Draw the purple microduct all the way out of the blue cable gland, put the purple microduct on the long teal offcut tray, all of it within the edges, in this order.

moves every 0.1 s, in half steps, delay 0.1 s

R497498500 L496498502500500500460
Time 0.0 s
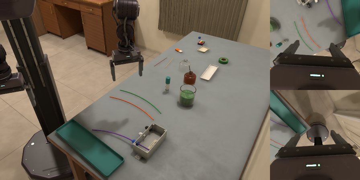C537 R395628393500600500405500470110e326599446 L492633447500600500404500470110e488532514

L495502494500494500460
L493510482498486499460
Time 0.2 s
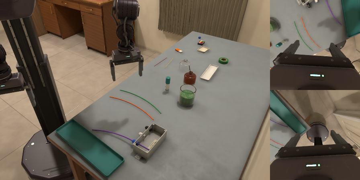C537 R395628393500600500405500470110e326599446 L492633447500600500405500469110e488534514

R498500503 L492526458497480498500
L487544432497472498460
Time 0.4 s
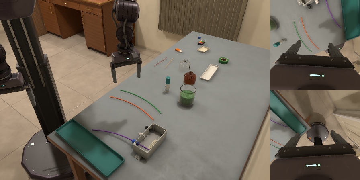C537 R395628393500600500405500470110e326599446 L491636443501600499408500462084e488541512

L481556417497468498460
L479556413498470496465e479586423
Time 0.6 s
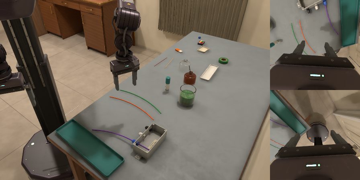C537 R395628393500600500405500470110e326599446 L490642433501600498413500451056e485554505

L481558414496470495500e477564419
L483560418496470495500
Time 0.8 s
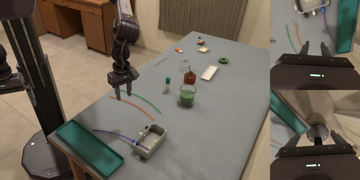C537 R395628393500600500405500470110e326600446 L488649423503600497419501441035e483561497

L481570430495468496500
L485578438495468496500
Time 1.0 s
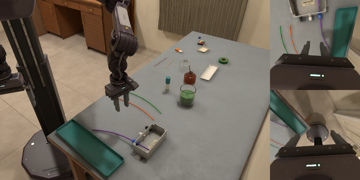C537 R394628393500600500405500470110e326600446 L486656415504600497427501432035e479567489

L492576455496468495500
L495568474496468495500
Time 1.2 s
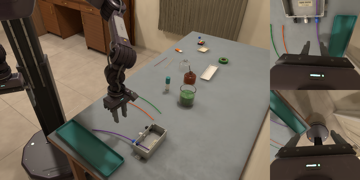C537 R395628393500600500405500470110e326600446 L485665409506600496436501423035e475572483

L497550490495472496500
L498532499495478496500
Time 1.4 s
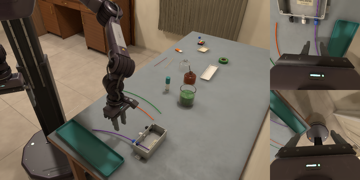C537 R395628393500600500405500470110e326600446 L485671407507600496445501417035e472575481

L500516503497486498500
hold
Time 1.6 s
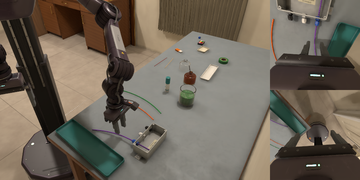C537 R395628393500600500405500470110e326600446 L485673408508600495450500414035e471576481

R497498500
hold
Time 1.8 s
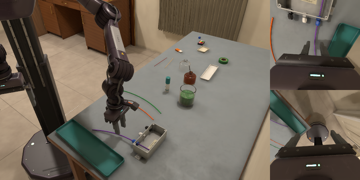C537 R395628393500600500405500470110e326599446 L485674408508600495450500413035e471576481

hold
hold
L498496503
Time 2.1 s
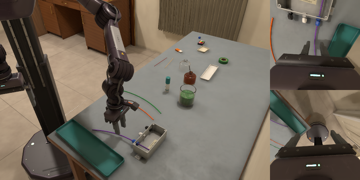C537 R395628393500600500405500470110e326599446 L485674408508600495450500413035e471576481

L495496504
L496496502
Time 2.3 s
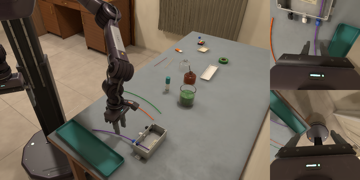C537 R395628393500600500405500470110e326599446 L485673408508600495450500413035e471576481

hold
hold
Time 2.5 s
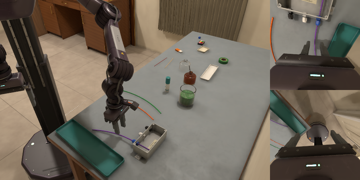C537 R395628393500600500405500470110e326599446 L485673408508600495450500413035e471576481

L496500502500500500487
L499512502
L502526501
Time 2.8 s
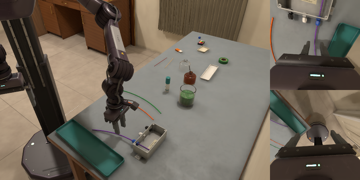C537 R395628393500600500405500470110e326599446 L485674408508600495450500413035e471576481

L503538500
L504544498
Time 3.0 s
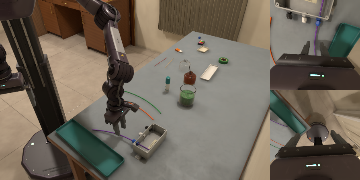C537 R395628393500600500405500470110e326599446 L485678408508600495450500413035e469578479

L501534498
L500518500
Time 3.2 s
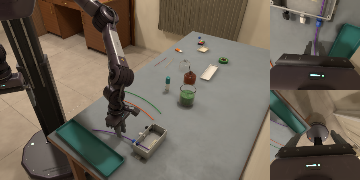C537 R395628393500600500405500470110e326599446 L486683407508600495450500413022e467579477

L499506502
L498500503
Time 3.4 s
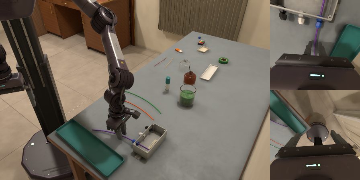C537 R395628393500600500405500470110e326599446 L486685407508600495450500413022e467579476

hold
L498498503500500500478
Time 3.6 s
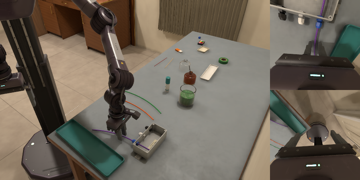C537 R395628393500600500405500470110e326599446 L486685407508600495450500413022e467579476

hold
hold
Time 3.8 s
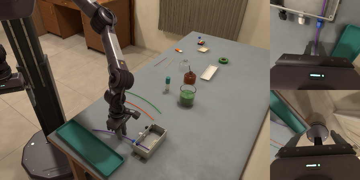C537 R395628393500600500405500470110e326599446 L486685407508600495450500413022e467579476

L497496500
hold
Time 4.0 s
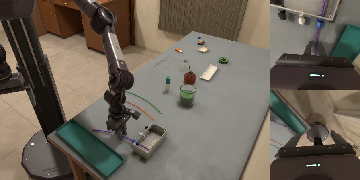C537 R395628393500600500405500470110e326599446 L486685407508600495450500413011e467579476

hold
hold
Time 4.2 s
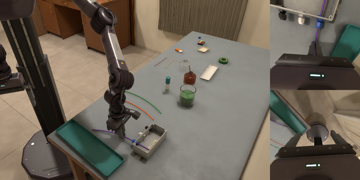C537 R395628393500600500405500470110e326599446 L486685407508600495450500413004e467579476

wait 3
L489498507
L482498514502500501500
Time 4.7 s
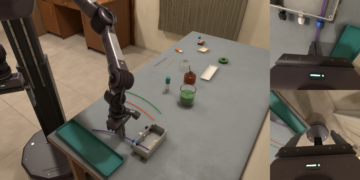C537 R395628393500600500405500470110e326599446 L486685407508600495450500413004e467579477

L470496525505500504500
L459492534505500506500
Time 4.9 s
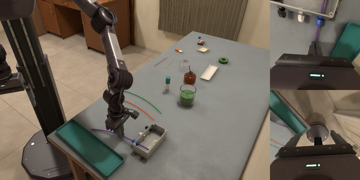C537 R395628393500600500405500470110e326599446 L484685409507600496450500413004e467580479

L453492537505500506500
L452490536505500506500
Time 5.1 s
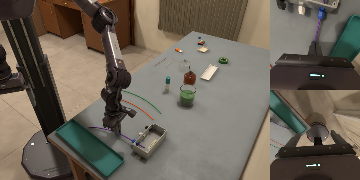C537 R395628393500600500405500470110e326599446 L479684413505600498450501413004e468580482

L451490538505500506500
L453492537504500505500
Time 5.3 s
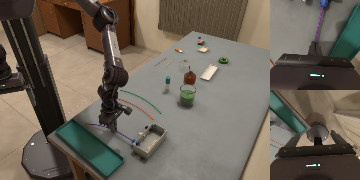C537 R395628393500600500405500470110e326599446 L474683417502600500450501414003e468581486

L457496533
L464498527
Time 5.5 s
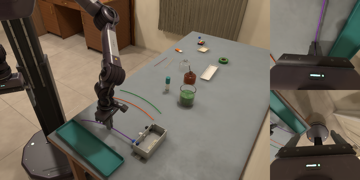C537 R395628393500600500405500470110e326599446 L469683420501600501450501414003e469581489

L472498519
L483498512
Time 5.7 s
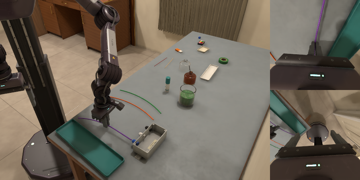C537 R395628393500600500405500470110e326599446 L465683423501600501450501414003e469581491

L492498507
hold
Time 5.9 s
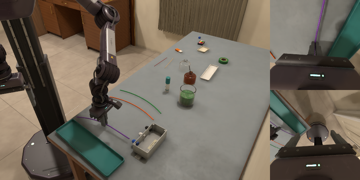C537 R395628393500600500405500470110e326599446 L464683424501600501450501414003e469581492

hold
L497486500
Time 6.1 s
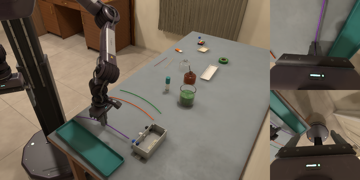C537 R395628393500600500405500470110e326599446 L464683424501600501450501414003e469581492

L495468496
L489446481500506500500
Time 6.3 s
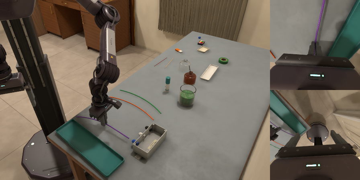C537 R395628393500600500405500470110e326599446 L464681424501600501450501414003e469580492

L480434464500512500500
L470448444500516500500
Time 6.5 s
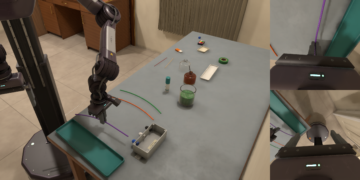C537 R395628393500600500405500470110e326599446 L463674421501600501447501415003e470580490

L462472428500518500500
L460494421500518500500
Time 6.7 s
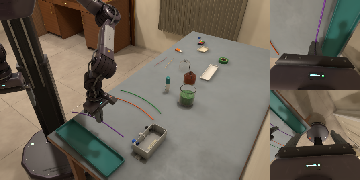C537 R395628393500600500405500470110e326599446 L459670414500600500442501419003e468581483

L460510424499518502500
L469526443497514500500
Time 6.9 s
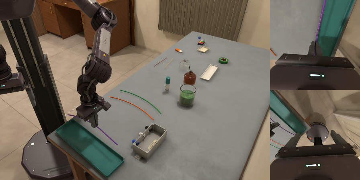C537 R395628393500600500405500470110e326599446 L455670405500600501436501423003e464582475

L481534465498508499500
L491530485
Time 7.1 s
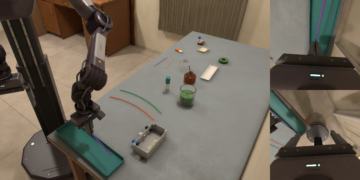C537 R395628393500600500405500470110e326599446 L452674399500600501433500426003e460582470

L495520496
hold
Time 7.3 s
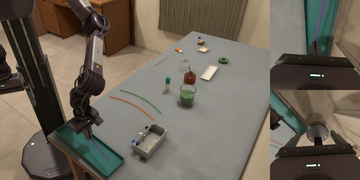C537 R395628393500600500405500470110e326599446 L452677398500600500432500427003e459583469

hold
hold
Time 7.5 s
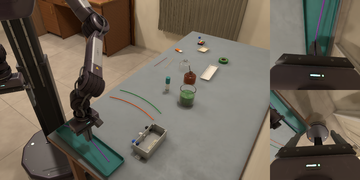C537 R395628393500600500405500470110e326599446 L452677398500600500432500427003e459583469

L498510503
L498522503500502500500
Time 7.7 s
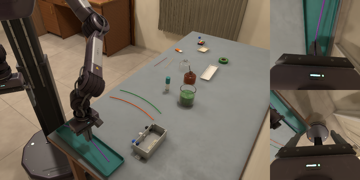C537 R395628393500600500405500470110e326599446 L452678398500600500432500426003e459583469

L498530503
L498532503
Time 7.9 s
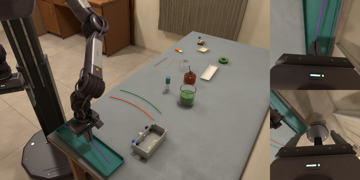C537 R395628393500600500405500470110e326599446 L452681398500600500432500427003e458583468

L498526503
L498514503
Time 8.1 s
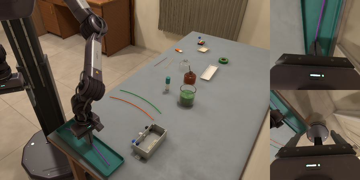C537 R395628393500600500405500470110e326599446 L452685398500600500432500427003e457584468

L496506502
hold
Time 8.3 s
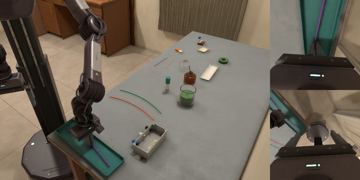C537 R395628393500600500405500470110e326599446 L452686398500600500432500427003e456584467

L499498502
hold
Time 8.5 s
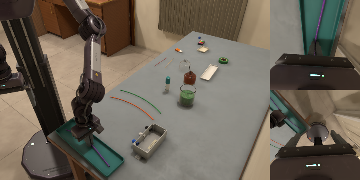C537 R395628393500600500405500470110e326599446 L452686398500600500431500427003e456584467

hold
hold
L499498502500500500520
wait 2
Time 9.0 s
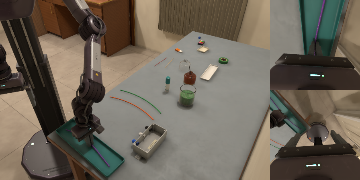C537 R395628393500600500405500470110e326599446 L452686398500600500431500427003e456584467

hold
hold
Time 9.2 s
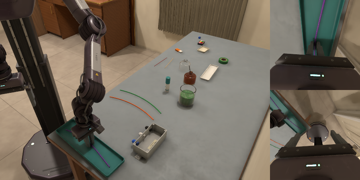C537 R395628393500600500405500470110e326599446 L452686398500600500432500427023e456584467

hold
L496490502
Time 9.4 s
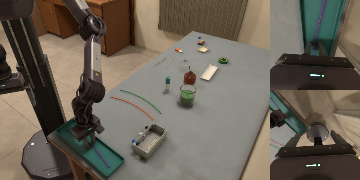C537 R395628393500600500405500470110e326599446 L452686398500600500432500427023e456584467

L496478502
L499454502
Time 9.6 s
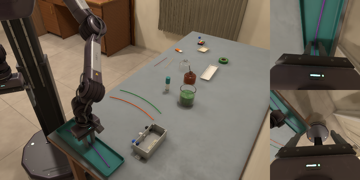C537 R395628393500600500405500470110e326599446 L452684398500600500431500427023e457584468

L499426502
L499410502
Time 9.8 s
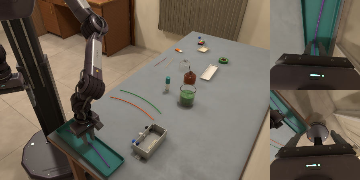C537 R395628393500600500405500470110e326599446 L452677398500600500431500427023e460583470

L498406503e524480501
L499418502e519480495
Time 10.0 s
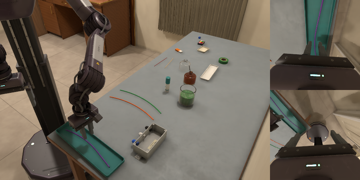C537 R395628393500600500405500470110e326600446 L452666398500600500431500427023e462581471

L499444502e513482490
L497470500e509486489
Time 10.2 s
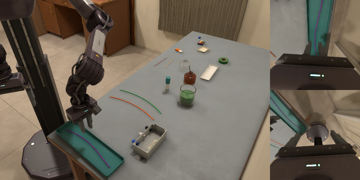C537 R395628393500600500405500470110e326599446 L452660398500600500431500427023e464579471

L497488500
hold
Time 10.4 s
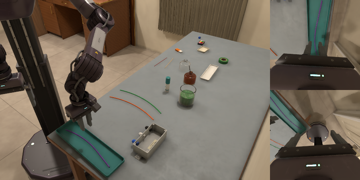C537 R395628393500600500405500470110e326600446 L452659398500600500432500427023e465578470

hold
hold
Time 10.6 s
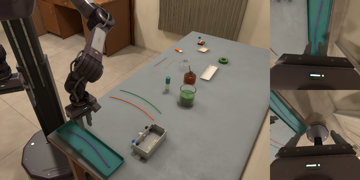C537 R395628393500600500405500470110e326600446 L452659398500600500432500427023e465578470

hold
hold
